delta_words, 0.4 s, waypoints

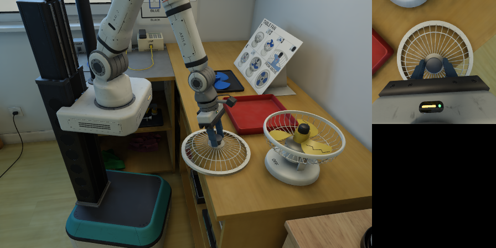R 119 571 715, 29 95 -15, -47 0 -88, 46. Base. Camera 630, 1 58 81, 100 -2 0

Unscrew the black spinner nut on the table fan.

R up 7 cw 1 open 11 B500500500
